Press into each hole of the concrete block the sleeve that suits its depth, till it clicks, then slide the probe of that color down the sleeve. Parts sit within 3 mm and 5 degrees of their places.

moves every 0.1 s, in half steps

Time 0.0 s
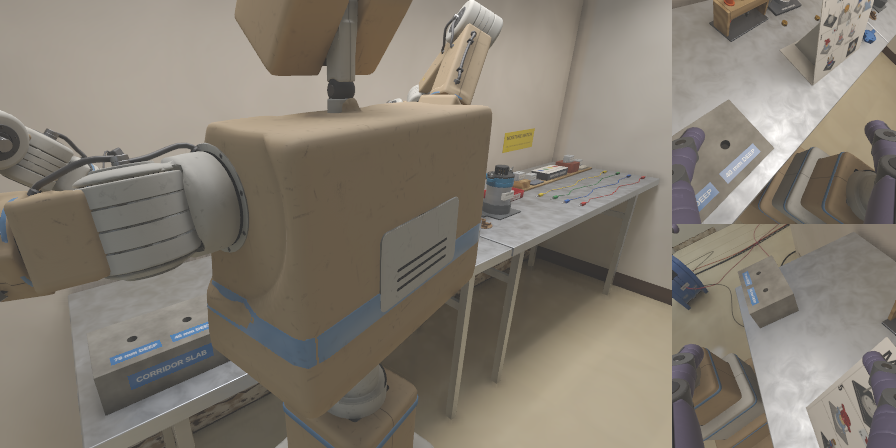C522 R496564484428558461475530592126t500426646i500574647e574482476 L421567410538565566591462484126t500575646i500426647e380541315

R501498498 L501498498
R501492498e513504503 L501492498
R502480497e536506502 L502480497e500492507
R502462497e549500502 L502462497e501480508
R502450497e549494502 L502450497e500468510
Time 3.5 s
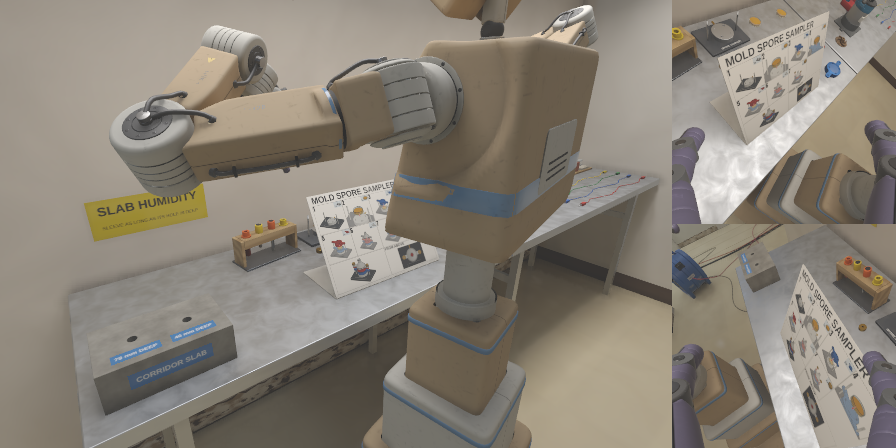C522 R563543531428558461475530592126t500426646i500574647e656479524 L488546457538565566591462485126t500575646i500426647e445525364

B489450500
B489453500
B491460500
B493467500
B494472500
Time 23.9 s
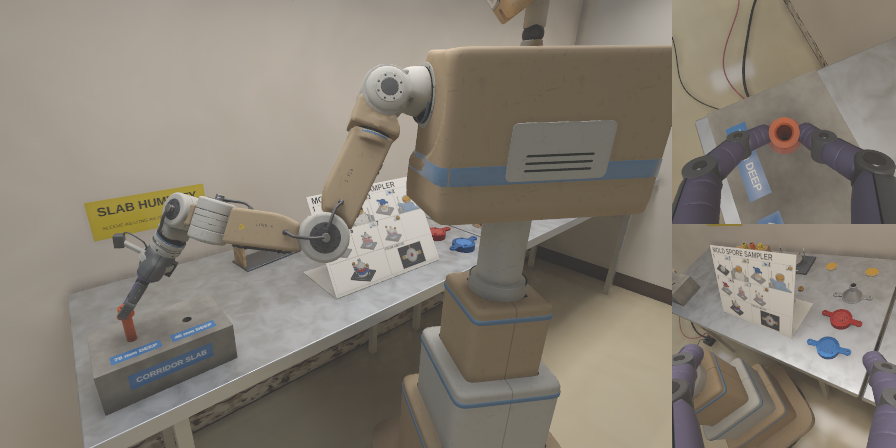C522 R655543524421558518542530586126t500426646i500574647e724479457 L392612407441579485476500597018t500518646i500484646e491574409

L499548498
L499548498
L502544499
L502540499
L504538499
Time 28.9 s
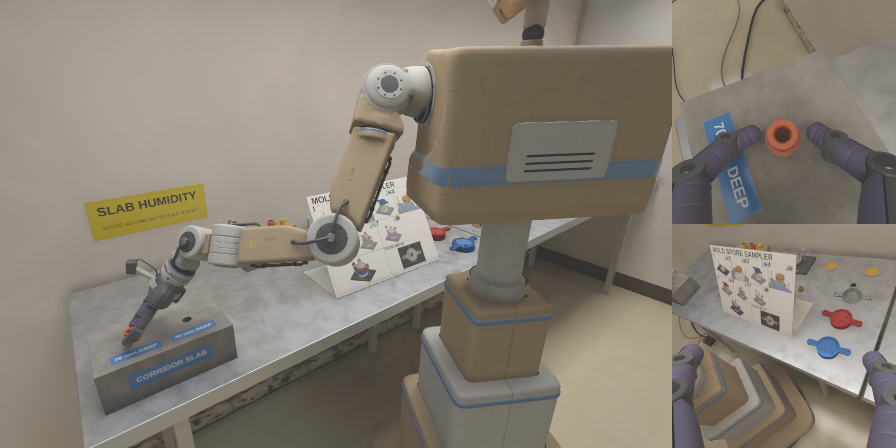C522 R655543524421558518542530586126t500426646i500574647e724479457 L392624407435574485476499597037t500527646i500474647e496575405

L504466499
L509440508e502500501
L514420519500502500500e500506513
L523424543499510498500e504514526
L534456571499520498500e511522536
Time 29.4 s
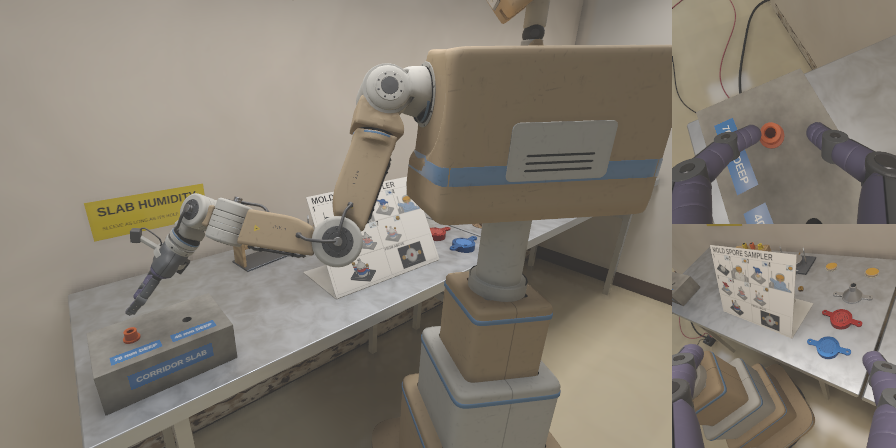C522 R655543524421558518542530586126t500426646i500574647e724479457 L395610412434574486479499598037t500527646i500474647e497576408

L538480591499528498500e518524538
L539494603499534498500
L539500603499536498500
L538502599499538498500
L534502592499538498500e507512538
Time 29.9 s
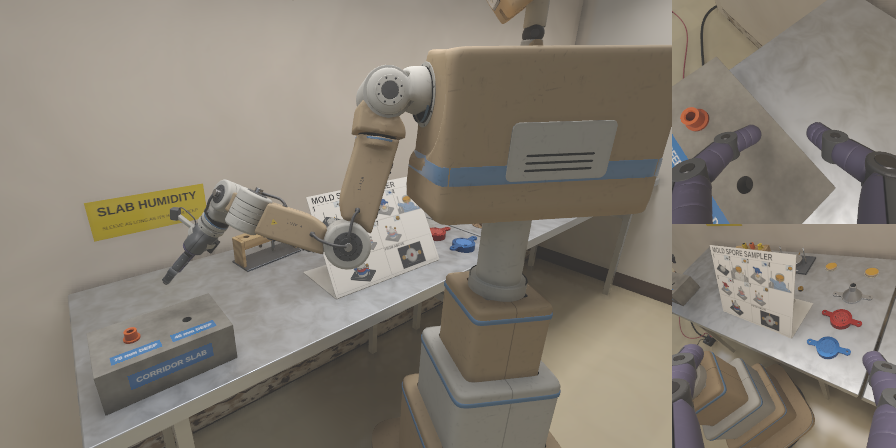C522 R655543524421558518542530586126t500426646i500574647e724479457 L406607439434575506510501599037t500527646i500474647e502582418

L533502590499540498500e500508534
L532504584501540498500
L531502581501538498500
L528502577501538498500
L527502575499540498500e478496509
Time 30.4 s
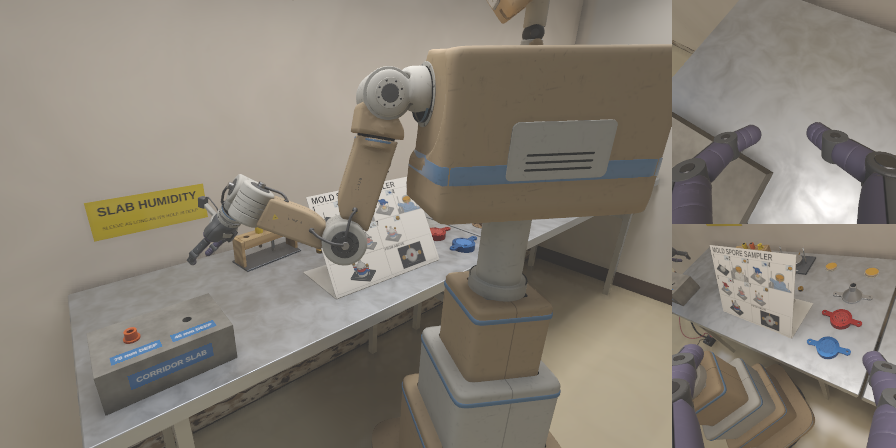C522 R655543525421558518542530586126t500426646i500574647e724479457 L414608461440576527543502590037t500527646i500474647e501583426

L527502575499540498500e473490485
L526500574499538498500e465482469
L526500572501538498500e461478462
L525500570501538498500e455474463
L527500569499540498500e453470468
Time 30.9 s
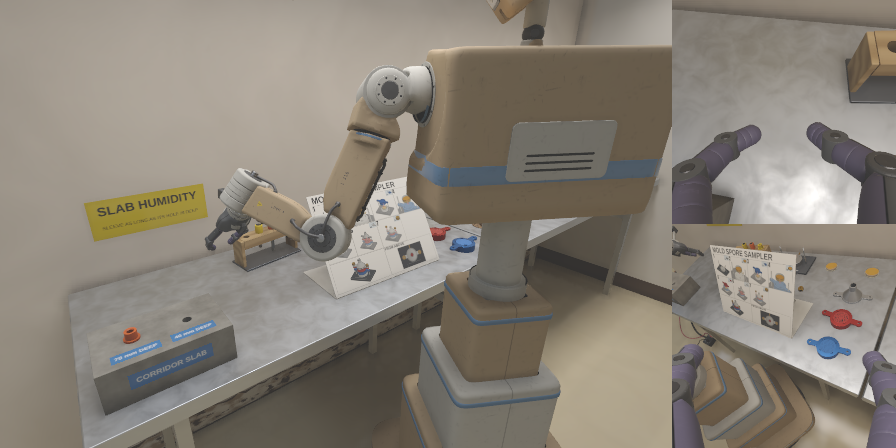C522 R655543525421558518542530586126t500426646i500574647e724479457 L420608479452576543568502573037t500527646i500474647e492579420

L525500570499540498500e449468476
L526498572499538498500e449470490
L526498574501538498500e448468501
L526498574501540498500e449470511
L526500574499540498500e456476526
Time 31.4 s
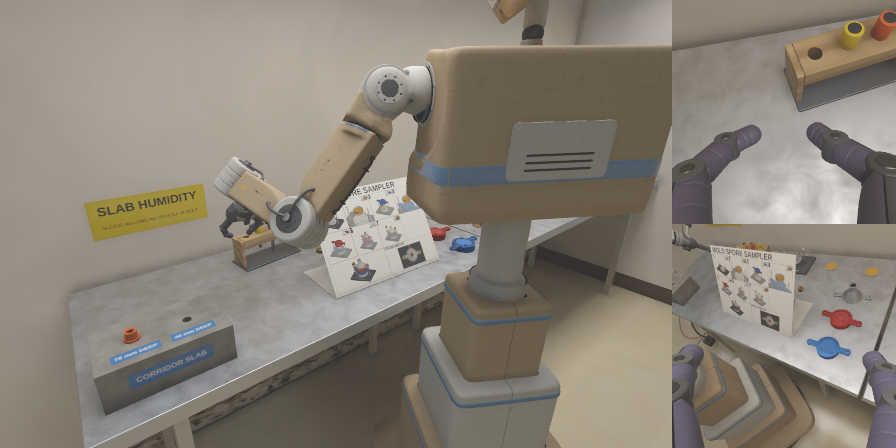C522 R655543525421558518542530586126t500426646i500574647e724479457 L428609500472577557590502543037t500527646i500474647e479571419

L527498575500538500500
L528496577500538500500
L528498579499538498500
L529498583499538498500e457470557
L532498586499538498500e456462561
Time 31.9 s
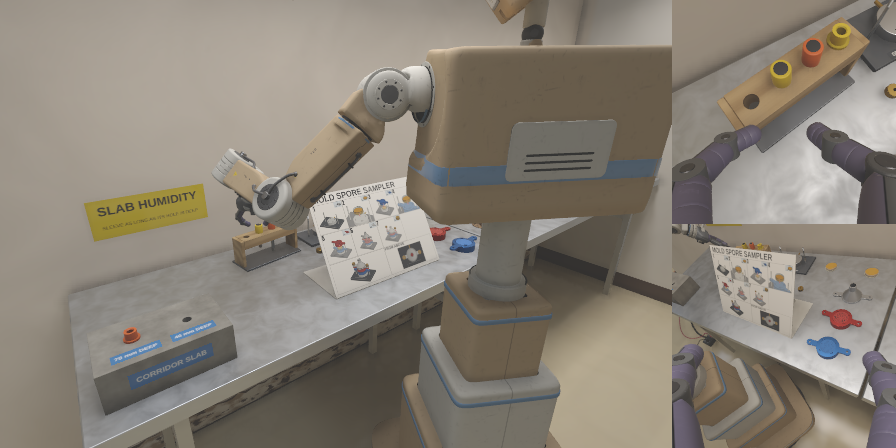C522 R655543525421558518542530586126t500426646i500574647e724479457 L435609519490578562599501514037t500527646i500474647e469566432

L533498588499538498500
L535498594501538498500
L536498600502536499500
L536496600500534500500
L535494594500530500500
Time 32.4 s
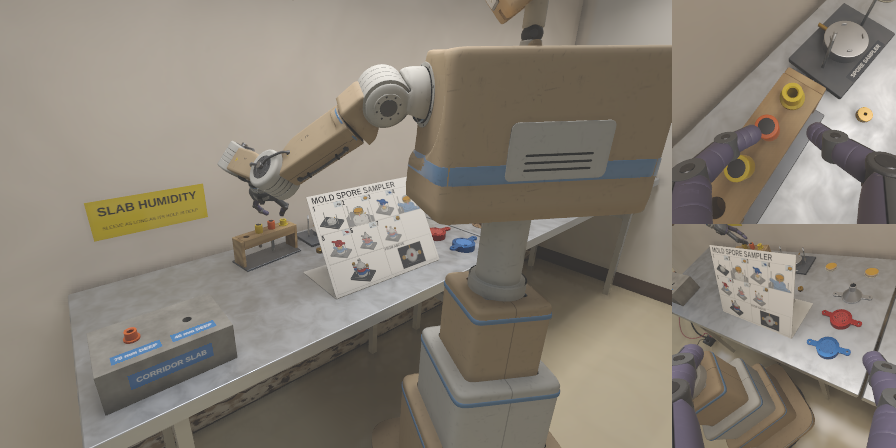C522 R655543525421558518542530586126t500426646i500574647e724479457 L445610546513579560598500479037t500527646i500474647e464556456

L529494577500522500500
L523496556500514500500
L514496531500506500500
L508496512
hold
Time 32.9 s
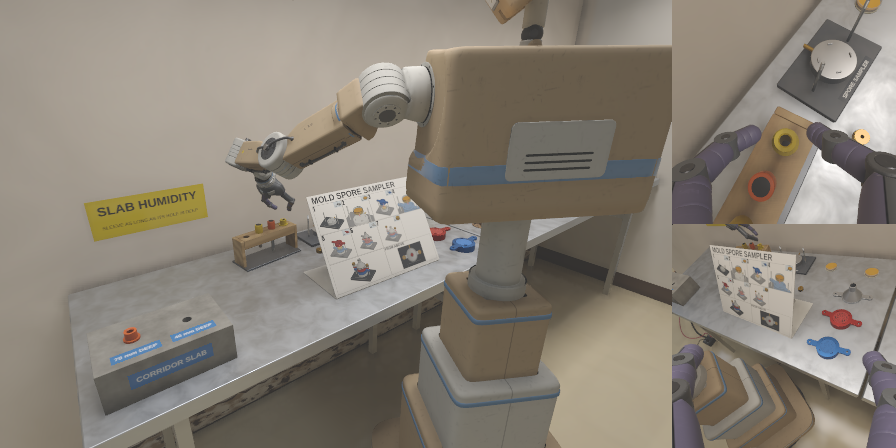C522 R655543525421558518542530586126t500426646i500574647e724478456 L449610557519579559595500470037t500527646i500474647e466549471

hold
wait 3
L501496496
hold
hold
hold
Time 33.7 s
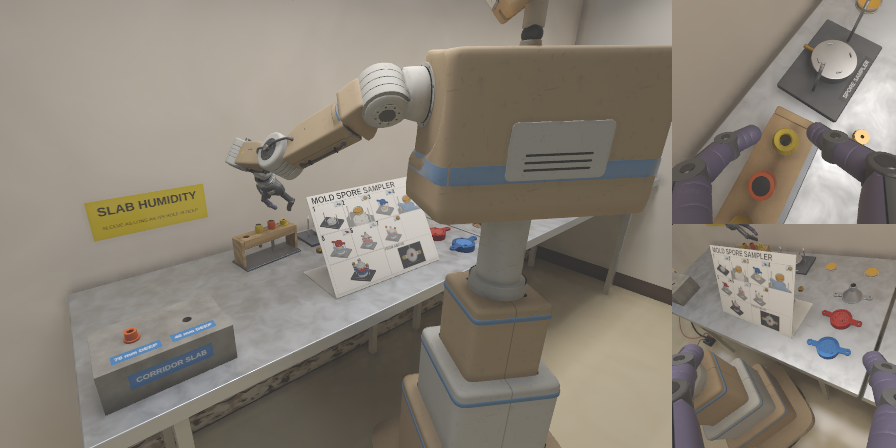C522 R655543525421558518542530586126t500426646i500574647e724479456 L449609557518579559595500470037t500527646i500474647e466549471

L501518498
L501536498
L503544497
L503540497
L501534498
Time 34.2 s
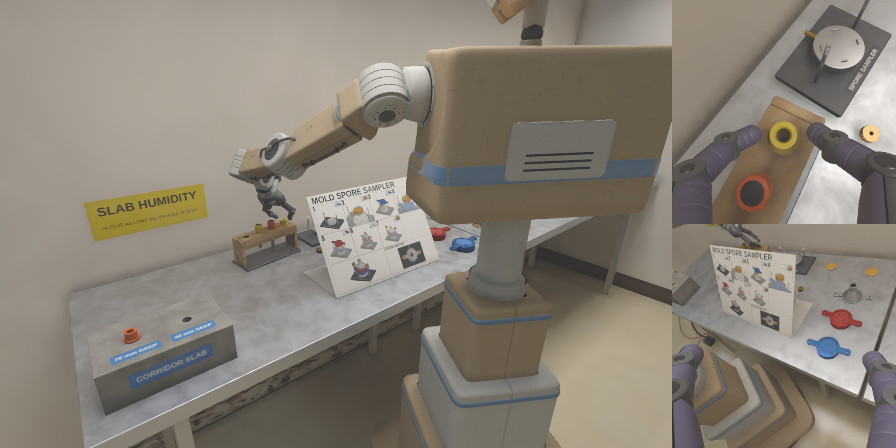C522 R655543525421558518542530586126t500426646i500574647e724479456 L450619557519579559595500470037t500527646i500474647e467549474

L501524498
L501514498
hold
hold
L503496495500502500500
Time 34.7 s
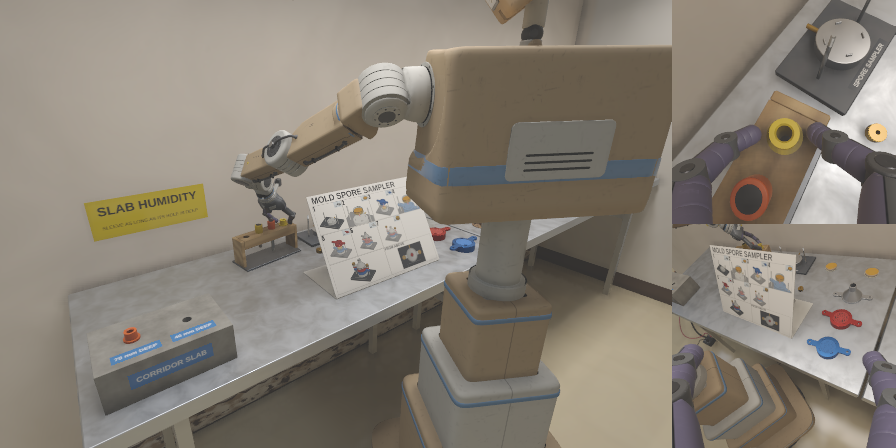C522 R655543525421558518542530586126t500426646i500574647e724479456 L449622557518579559595500470037t500527646i500474647e469548476

hold
L501496498
R501498498
hold
Lt500496500i500505500
hold
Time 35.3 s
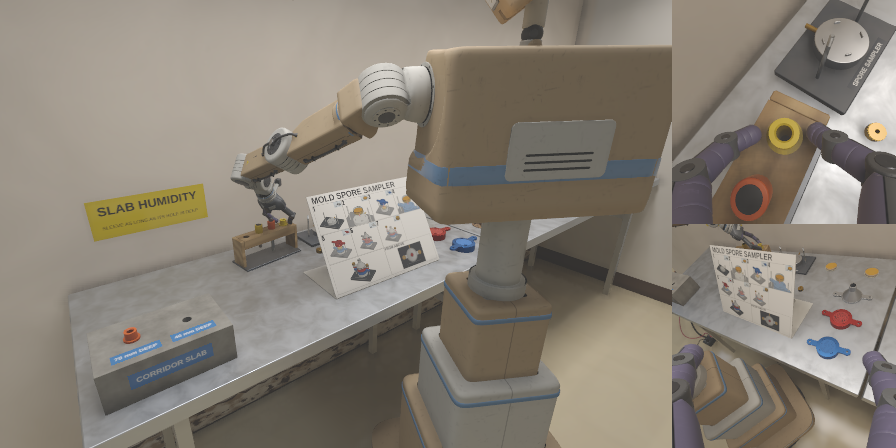C522 R655543525421558518542530586126t500426646i500574647e724479456 L449622557519579559595500469035t500526646i500474647e469547477

Li500505500
Lt500496501i500505500
Li500505500
Lt500496500i500505500
Lt500494500i500505500
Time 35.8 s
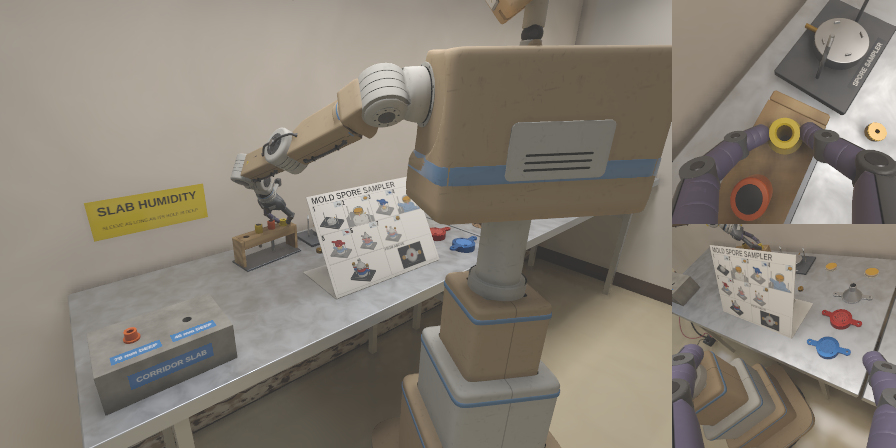C522 R655543525421558518542530586126t500426646i500574647e724479456 L449622557519579559595500469022t500520646i500482647e469547477

Lt500497500i500501500
Lt500496498i500506497
Lt500493497i500513495
L501494498t500490496i500518493
L501472498t500490496
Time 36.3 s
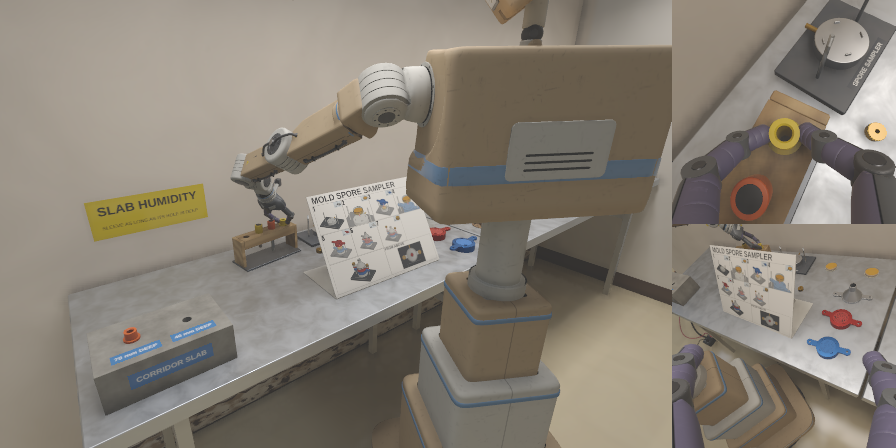C522 R655543525421558518542530586126t500426646i500574647e724479456 L449622557519579559595500469018t500518646i500483646e469547477

L501448498t500489496
L503424495
L500410492500498500500
L484412476500494500500
L464430457500486500500
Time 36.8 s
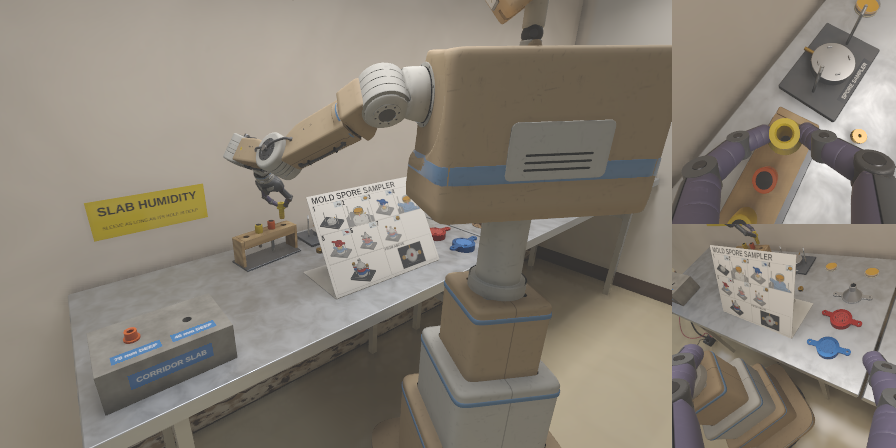C522 R655543525421558518542530586126t500426646i500574647e724479456 L448604555517579559596500472018t500518646i500484646e464548469

L444464433502476499500
L431492418502468499500
L429506417499464498500
L432508420499460498500
L443508429500460500500
